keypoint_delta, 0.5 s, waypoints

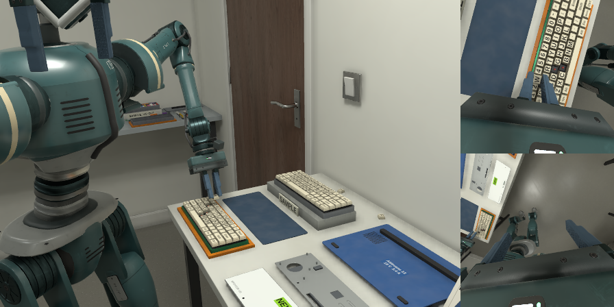R -205 48 574, 0 100 0, -41 0 -91, 110. L -80 534 1212, 19 89 -42, -91 -1 -42, 16. Base. Camera 599, -2 32 95, 100 6 0

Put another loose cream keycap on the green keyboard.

R500501500 L479514504501500501488499491 B500500500
